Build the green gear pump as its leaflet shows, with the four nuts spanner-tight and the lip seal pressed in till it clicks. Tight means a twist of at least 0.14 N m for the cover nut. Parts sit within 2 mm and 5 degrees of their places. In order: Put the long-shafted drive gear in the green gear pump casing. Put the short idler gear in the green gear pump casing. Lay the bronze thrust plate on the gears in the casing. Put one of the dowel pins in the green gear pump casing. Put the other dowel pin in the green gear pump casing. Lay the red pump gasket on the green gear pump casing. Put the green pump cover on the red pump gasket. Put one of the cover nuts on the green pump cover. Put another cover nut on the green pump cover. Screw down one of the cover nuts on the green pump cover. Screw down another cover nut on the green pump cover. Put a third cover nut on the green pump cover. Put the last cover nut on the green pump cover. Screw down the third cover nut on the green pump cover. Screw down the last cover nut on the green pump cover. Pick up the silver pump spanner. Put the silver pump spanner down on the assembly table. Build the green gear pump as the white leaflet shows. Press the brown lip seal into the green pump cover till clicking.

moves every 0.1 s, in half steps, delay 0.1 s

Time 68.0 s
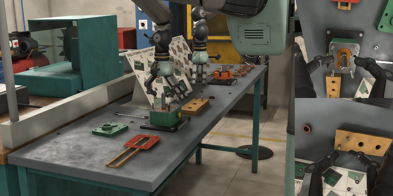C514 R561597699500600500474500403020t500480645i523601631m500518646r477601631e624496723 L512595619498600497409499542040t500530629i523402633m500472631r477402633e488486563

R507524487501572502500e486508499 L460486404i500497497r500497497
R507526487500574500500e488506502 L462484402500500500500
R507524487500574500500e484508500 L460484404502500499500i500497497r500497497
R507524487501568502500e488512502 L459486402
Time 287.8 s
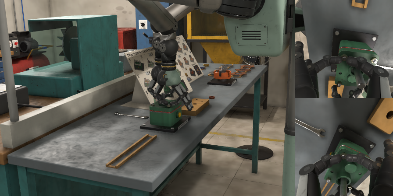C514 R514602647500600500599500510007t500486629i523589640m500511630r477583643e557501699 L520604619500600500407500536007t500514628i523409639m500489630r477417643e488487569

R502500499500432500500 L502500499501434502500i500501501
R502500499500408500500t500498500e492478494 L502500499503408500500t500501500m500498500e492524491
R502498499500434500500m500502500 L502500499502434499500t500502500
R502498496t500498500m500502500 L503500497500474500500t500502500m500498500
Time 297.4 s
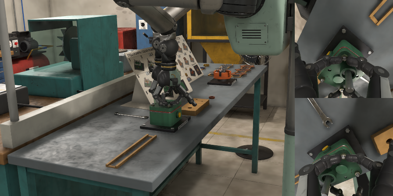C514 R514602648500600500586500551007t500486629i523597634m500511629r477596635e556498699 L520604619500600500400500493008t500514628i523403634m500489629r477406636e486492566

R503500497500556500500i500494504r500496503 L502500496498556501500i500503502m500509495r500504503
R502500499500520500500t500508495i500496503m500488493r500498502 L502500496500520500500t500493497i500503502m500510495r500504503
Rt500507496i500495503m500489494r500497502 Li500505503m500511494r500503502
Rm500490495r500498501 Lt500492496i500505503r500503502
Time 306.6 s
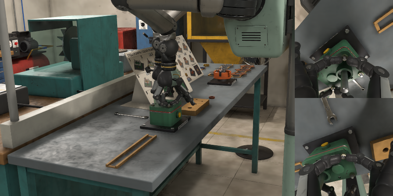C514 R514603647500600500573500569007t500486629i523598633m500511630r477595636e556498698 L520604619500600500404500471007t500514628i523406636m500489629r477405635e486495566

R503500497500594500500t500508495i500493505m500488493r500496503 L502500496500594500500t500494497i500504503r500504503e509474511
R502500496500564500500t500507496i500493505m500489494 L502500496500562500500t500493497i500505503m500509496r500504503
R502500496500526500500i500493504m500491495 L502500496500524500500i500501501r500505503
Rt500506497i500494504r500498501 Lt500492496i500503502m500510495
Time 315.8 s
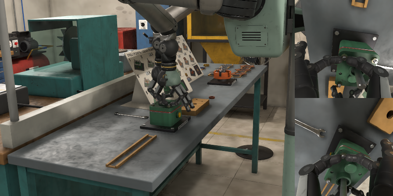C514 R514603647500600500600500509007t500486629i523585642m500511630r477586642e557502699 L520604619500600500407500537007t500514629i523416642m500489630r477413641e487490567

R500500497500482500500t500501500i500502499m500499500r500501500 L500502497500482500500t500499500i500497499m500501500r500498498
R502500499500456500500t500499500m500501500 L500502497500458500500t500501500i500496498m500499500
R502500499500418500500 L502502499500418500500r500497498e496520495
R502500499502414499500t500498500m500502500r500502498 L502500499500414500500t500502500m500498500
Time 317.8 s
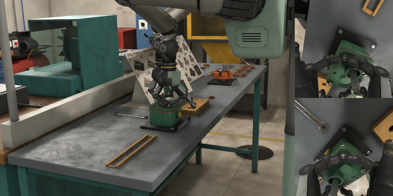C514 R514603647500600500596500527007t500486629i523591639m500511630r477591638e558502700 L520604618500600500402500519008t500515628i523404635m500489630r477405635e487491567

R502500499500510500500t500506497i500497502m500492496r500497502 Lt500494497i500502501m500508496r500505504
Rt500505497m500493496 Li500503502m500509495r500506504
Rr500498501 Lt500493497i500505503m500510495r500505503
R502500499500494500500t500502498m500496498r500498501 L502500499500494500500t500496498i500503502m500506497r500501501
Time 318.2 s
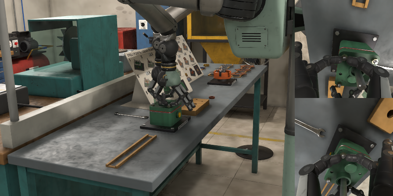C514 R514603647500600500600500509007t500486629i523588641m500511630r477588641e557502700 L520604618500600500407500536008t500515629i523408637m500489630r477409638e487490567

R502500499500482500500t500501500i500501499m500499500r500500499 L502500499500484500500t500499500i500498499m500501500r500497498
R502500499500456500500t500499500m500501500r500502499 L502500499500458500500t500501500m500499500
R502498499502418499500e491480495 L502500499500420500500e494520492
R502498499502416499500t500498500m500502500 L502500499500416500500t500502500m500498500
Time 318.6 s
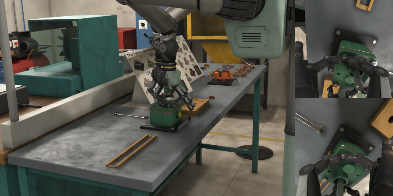C514 R514603647500600499597500526008t500486629i523588641m500511630r477587641e557501700 L520604618500600500402500521008t500514629i523408638m500489630r477409638e487491567

R500498497500452500500m500502500 L502500499500452500500t500502500m500498500
Rt500497500m500503500 Lt500503500m500498500
R502498499t500498500i500505497m500503500r500504497 L503498500501498502500t500502500m500498500
Rt500499500i500509493r500507495 Lt500501500i500497497m500498500r500496497
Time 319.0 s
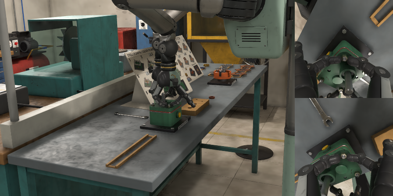C514 R514603647500600500579500561012t500484629i523588640m500513630r477588641e556499699 L520605618501600500402500482012t500517629i523407637m500487630r477408638e486494566

Ri500510493r500511492 Li500494495r500493495
R502498499500478500500t500504500i500509493m500497500r500511491 L500500497500478500500t500496500i500490492m500503500r500490492
R502498499500430500500t500502499m500498499 L500500497502432499500t500498500m500502500
R499498498500412500500t500507497i500503497m500491495r500501499 L502498499502414499500t500493497i500499500m500509495r500499499e494522489
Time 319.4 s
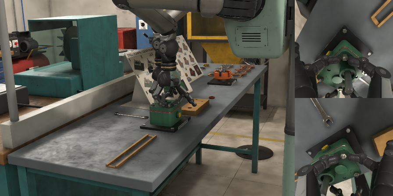C514 R514603647500600500578500562015t500483629i523596635m500515630r477596635e556498699 L520605619500600500402500479014t500518629i523404634m500485630r477403634e486495566

R500500497500436500500t500499500i500502498m500498500r500502498 L502498499500438500500t500495498i500504503m500507497r500505504
R502500499500484500500t500502499i500501500m500497499r500501499 L503498497500486500500t500497499i500504503m500503499r500505504
R504498499500546500500t500507496i500496503m500488494r500496503e499506498 L503498497500546500500t500497499r500505504
R503498497501586502500t500513492i500494505m500481487r500494505 L503500497500584500500t500496498i500498498m500505498
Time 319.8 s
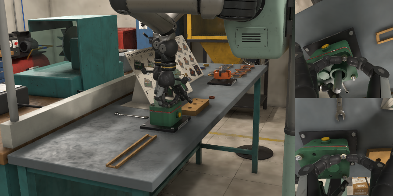C514 R514603647500600500541500591008t500485628i523602630m500511629r477601630e556496698 L520604619500600500422500438008t500515628i523404635m500489629r477403633e485498564

R503498497501596502500i500492506r500494505 L503500497498594501500t500495498i500497498m500506497r500503503e506474511
R503498497500598500500t500513493i500495504m500482489r500494505 L503500497498598501500i500497498m500507497r500503502
R503498497500598500500t500511493i500497502m500484490r500493505 L502500496500596500500t500494497i500498498m500508496r500503502
R503498497500582500500t500510494m500485491r500493504 L502500496500580500500m500509496r500501501e508482509
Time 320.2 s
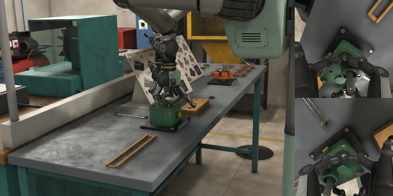C514 R514603647500600500585500553007t500486628i523592638m500511629r477596635e557500699 L520604619500600500400500491008t500514629i523406636m500489629r477405636e487493566

R503500497500540500500t500509495i500499500m500487493r500493504 L502500496500538500500t500493497i500501501m500510495r500504502
Rt500507496i500497502m500489494r500493504 L502500499500510500500t500492496i500506504r500503502
Ri500495503m500490495r500493504 Lm500511494r500503502
Rt500506496i500495503m500491495r500493504 Lm500512493r500505503
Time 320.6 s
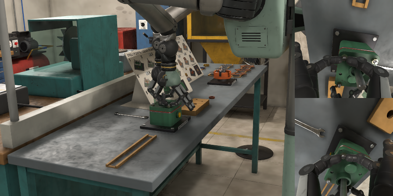C514 R514603647500600500600500509007t500486629i523589640m500511630r477586641e557502699 L520604618500600500407500536007t500514629i523406636m500489630r477410639e487490567

R502500499500494500500t500503498i500499501m500495497r500498501 L502500499500494500500t500495498i500500501m500507497r500503502
R502500499500482500500t500501500i500503498m500499500r500504498 L502500499500482500500t500499500i500496498m500501500r500499499
R502500499500456500500t500499500m500501500 L502500499500456500500t500501500m500499500
R502500499500418500500i500503498e492480491 L502500499501418502500
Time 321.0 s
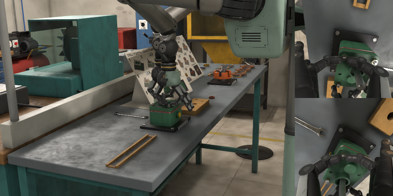C514 R514603647500600500599500515007t500486629i523587641m500511630r477582643e557502699 L520604618500600500405500531007t500514629i523409638m500489630r477413641e487490567

R502498499500414500500t500498500i500504498m500502500 L502500499501414502500t500502500m500498500
R502498499500452500500m500502500 L502500499502452499500t500502500m500498500
Rt500497500i500502498m500503500 Lt500503500m500498500
Rt500497500i500500499m500502500 L502498499500498500500m500498500
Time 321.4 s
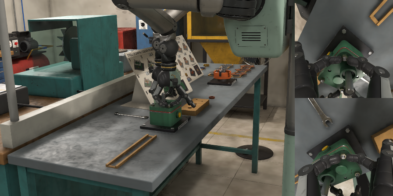C514 R514603647500600500579500561011t500484629i523588640m500513630r477586641e556498699 L520605618500600500402500483011t500516629i523407637m500487630r477411639e486495566

Rt500498500i500502499r500502498
Ri500508495m500501500r500509494 Lt500500499i500496496r500494496
R500498497500478500500t500505500i500513490m500498501r500517488 L502500499501478502500t500496500i500491492m500503501r500487490
R500498497500432500500t500502500m500498500r500514490 L502500499501432502500t500497500m500502500e499512498
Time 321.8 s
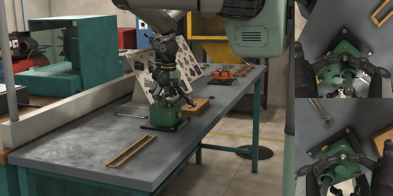C514 R514603648500600500579500561015t500482629i523592638m500514630r477588640e556498699 L520605619501600500402500482014t500518629i523406637m500486630r477409638e486495566

R499498498501412502500t500507497i500505496m500491495r500504497 L502498499500414500500t500493497i500498498m500509495r500496497
R502498499501436502500t500499500i500505496m500498500r500503498 L502498499500438500500t500495498i500504503m500507496r500504503
R502498499500486500500t500502499i500503497m500496499r500501499 L502500499500486500500t500497499i500504503m500503499
R502498499500544500500t500507496i500499500m500489494r500499501 L503500497500544500500t500496499i500503503m500503499r500505504
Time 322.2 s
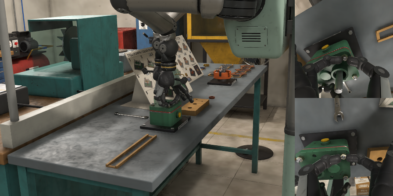C514 R514603647499600500540500592008t500485628i523600632m500511629r477600631e556496698 L520605619500600500422500437008t500515628i523401632m500489629r477401632e486497565

R503498497500584500500t500512493i500495504m500482488r500494505 L503500497500582500500t500496498i500503502m500505498r500503503
R503498497500598500500t500511493i500494505r500493506 L503500497500598500500t500495498i500504503m500506498r500503503e505478506
R503498497500600500500t500511494i500495503m500483490r500492506e503518503 L502500496500600500500t500494498i500505504m500507497
R500498497501600502500i500497502m500485491r500494505 L502500496498598501500t500494497i500504503m500508496r500499499
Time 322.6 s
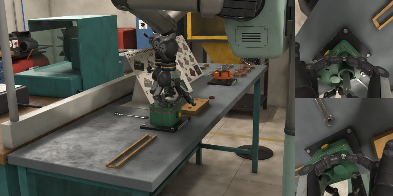C514 R514603647500600500579500561007t500486628i523594637m500511630r477597634e557499699 L520605619500600500402500482008t500515629i523405635m500489630r477405636e486494566

R500498497501580502500t500509495i500497502m500487492r500496503 L502500496498578501500t500493497i500505503m500509495r500499499
R500498497500542500500t500508496i500494504m500488494r500498501 L502500496500540500500t500493496i500505503m500510494r500500499
Rt500506496i500495503m500490494 L502500496500512500500t500492496i500505503m500511494r500501500
Rt500505497m500491495 Li500506503m500512494
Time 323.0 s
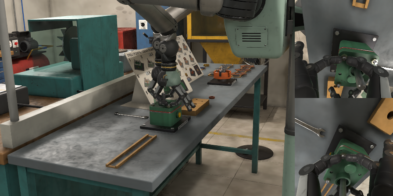C514 R514603647500600500600500510007t500486629i523589640m500511630r477590640e557502699 L520604619500600500407500536007t500514629i523411639m500489630r477408638e487490567

R502500499i500498501m500493496r500497502 Li500507504m500511494r500499500
R502500499500494500500t500503499m500496498r500498501 L502500496500494500500t500496498i500502501m500506497r500498499
R502500499500482500500t500501500i500501500m500499500r500501500 L500502497500482500500t500499500i500497498m500501500
R502500499500456500500t500499500m500501500 L502502499500456500500t500501500i500495497m500499500e496508495
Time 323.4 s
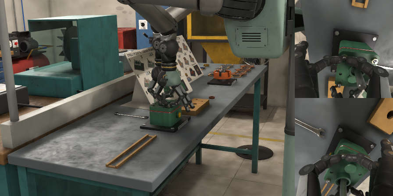C514 R514603647500600500599500511007t500486629i523585642m500511630r477587641e557502699 L520604618500600500406500535007t500514629i523417643m500489630r477411640e487490567

R502500499500420500500e495484494 L502500499502418499500
R502500499500416500500t500498500m500501500 L502500499502414499500t500502500m500498500
R502498499500450500500t500498500i500501499m500502500 L502500499500450500500t500502500m500498500
Rt500497500m500503500 Lt500503500m500497500
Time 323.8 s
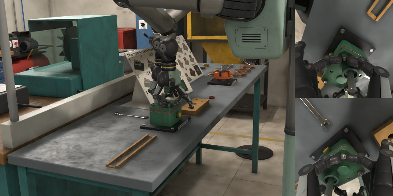C514 R514603647500600500583500556009t500485629i523586642m500512630r477589640e557499699 L520605619500600500401500488009t500515629i523413640m500488630r477410639e486494566

Ri500501499m500503500 L502498499501498502500
Rt500499500i500507495r500506495 L502498499t500501500i500494497r500496497
R500498497i500516489r500507495 Li500490493r500492494
R500498497500478500500t500504500i500519486m500497500r500513490 L502500499500478500500t500496500i500487490m500503500r500488490
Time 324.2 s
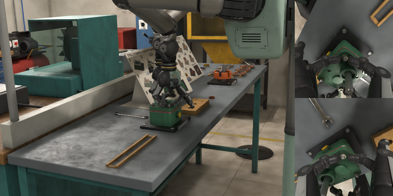C514 R514603648500600500579500561014t500483629i523583643m500515630r477589640e557499699 L520605619500600500402500482014t500518629i523412640m500486630r477410639e486494566

R500498497500432500500t500503499m500498499r500509493 L502500499500432500500t500498500m500502500
R499498498500412500500t500507497i500506495m500490495r500503497 L502498499502412499500t500493497i500497498m500509496r500497497
R502498499502434499500t500502500i500503497m500498500r500502498e491480489 L502498499502436499500t500496498i500503503m500505497r500501500
R503498497502484499500t500502499i500501499m500497499 L502500499500486500500m500503499e501500502
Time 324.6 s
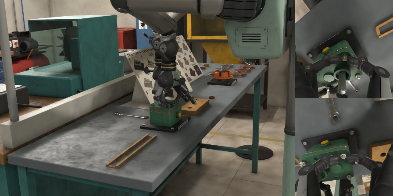C514 R514603647500600500549501587009t500485628i523601631m500512629r477601631e556497698 L520605619500600500417500445009t500516629i523399630m500489629r477401632e485498564

R503498497500544500500t500507496i500498502m500489494r500496503 L503500497500544500500t500496499i500505504r500499499
R504500499500586503500t500511493i500494505m500482488r500494505 L503498497498584501500m500505498r500498498
R502500499500598503500t500510493m500483489r500494505 L503500497498596501500t500495498i500503502m500506497r500498498e505476509
R502500499500600500500t500510494i500494505m500484490r500494505 L503500497500598500500t500494497i500504502m500507496
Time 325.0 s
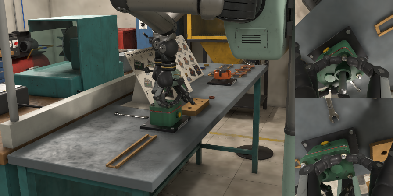C514 R514603647500600500567500575007t500486628i523599632m500511630r477598633e556498698 L520605619500600500407500464008t500515629i523404635m500489630r477406636e486496565

R503500497500600500500i500494505m500485491r500493505 L502500496500598500500i500504503m500508496r500498498
R503500497500580500500t500509495i500493505m500486492r500493505 L502500496498580501500t500493497i500504503m500509496r500498498e506476508
R502500499500540500500t500508496m500487493r500493504 L503500497498540501500i500505503m500510495r500498498
Rt500507496m500488494r500494503 L502500499t500493496i500505503m500511494r500498498
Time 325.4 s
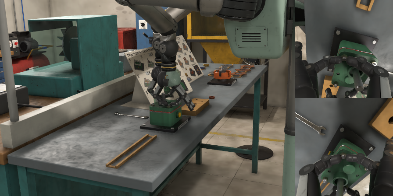C514 R514603647500600500599500515007t500486629i523592638m500511630r477590639e557502699 L520605618500600500405500531007t500514629i523408638m500489630r477409638e487490567

Ri500497502m500489494r500495503 Lt500492496i500505503r500498499
Rt500506496i500497502m500490494r500494503 Li500506503m500512493r500498499
R502500499500494500500t500504498i500499501m500494497r500498501 L502500499500494500500t500495498i500502501m500507497r500499499
R502500499500482500500t500501500i500501499m500499500r500502499 L502500499500484500500t500499500i500498499m500501500r500501501
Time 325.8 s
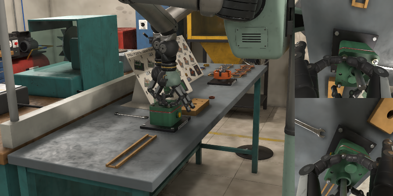C514 R514603647500600500600500509007t500486629i523588640m500511630r477584642e557502699 L520604618500600500407500536007t500514629i523414641m500489630r477410639e488490567

R502500499500456500500t500499500i500502499m500501500 L502500499502458499500t500501500i500496498m500499500
R502500499500418500500i500502499 L502500499502418499500
R502498499502416499500t500498500i500503498m500502500r500501499e493480495 L502500499500414500500t500502500m500498500
R500498497500452500500t500498500 L503500497500450500500t500502500m500498500
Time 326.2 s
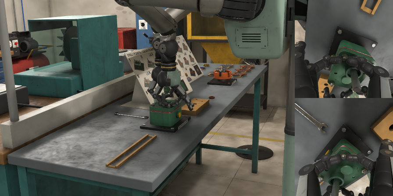C514 R514603647500600500590500543009t500485629i523588641m500512630r477585642e557501699 L520605619500600500400500504008t500515629i523413640m500488630r477411640e487493566

R502498499500486500500t500497500m500503500 Lt500503500m500498500
Rt500498500i500506496r500508495 L502500499
Ri500507495r500512492
Ri500507495r500512492 Li500497498m500499500r500497498
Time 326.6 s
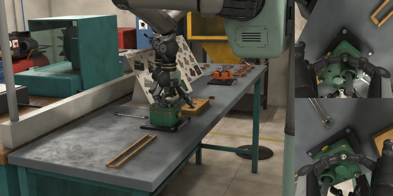C514 R514603648500600500579500561014t500483629i523591639m500514630r477587640e556499699 L520605618500600500402500482013t500517629i523413640m500486630r477411640e486495566

R500498497500494500500t500502500i500509492m500499500r500511491 L502498499500494500500t500497500i500485489m500501501r500487489
R500498497500456500500t500505500m500496500r500507494 L502498499501454502500t500494500m500503501
R500498497500414500500t500504498i500505496m500495498r500503498 L500498500501414502500t500496499i500491493m500505498r500492493e495518494
R502498499500422500500t500501500i500505496m500500501r500502499 L502498499500422500500t500496498i500501501m500505497r500497497
